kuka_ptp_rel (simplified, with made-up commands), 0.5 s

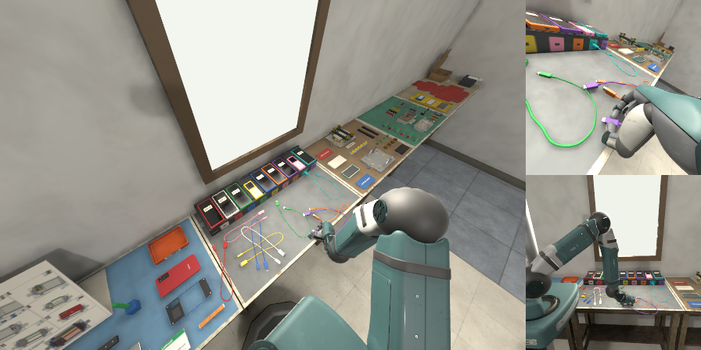R joints -42 51 128 -40 32, 392 336 4, -10 34 -94, 96 28 0, 2, tips 18 34 107, 20 56 109, 6 45 62. Torso joints 698. Base. Head 52 50. Camera -13 234 825, 40 51 -77, 79 -62 0

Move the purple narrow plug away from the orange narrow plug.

PTP_REL {A1 -0.47, A2 1.97, A3 -0.51, A4 -1.49, A5 -0.87}
GRIP(0.0)
SET_thumb({thumb_x 0.7, thumb_y 2.5, thumb_z -0.5})
SET_index({index_x 0.6, index_y -2.6, index_z -1.8})
SET_middle({middle_x 0.0, middle_y 0.0, middle_z 1.1})
